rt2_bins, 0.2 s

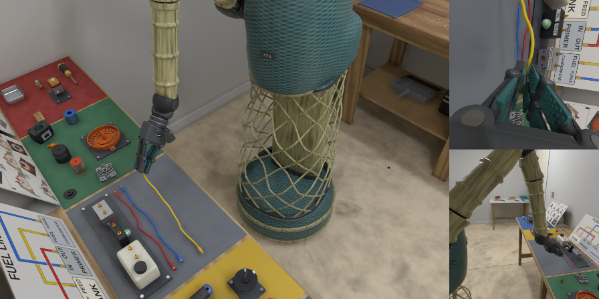R 759 -152 103, 74 2 -67, 63 -39 68, 8. Camera 1274 617 1039, -55 -44 -71, -56 82 -8

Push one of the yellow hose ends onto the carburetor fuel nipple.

0 128 130 134 149 96 111 255
